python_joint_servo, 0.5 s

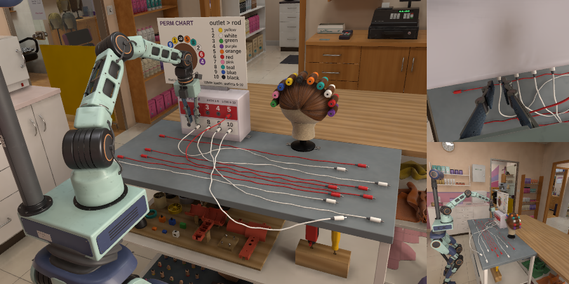R joints -24 53 -33 67 31 58 -14, 698 84 105, 17 2 -98, 8 -100 0, 22. Torso joints 318. Base. Camera -585 -711 702, 79 43 -43, 45 -89 -8
arm.servo_j([-0.428, 0.929, -0.573, 1.163, 0.540, 1.011, -0.244])
arm.gripper.move(0.022)
torso.move(0.318)
base.move(0.000, 0.000, 0.000)

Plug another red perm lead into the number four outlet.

arm.servo_j([-0.420, 0.802, -0.472, 1.269, 0.477, 1.011, -0.584])
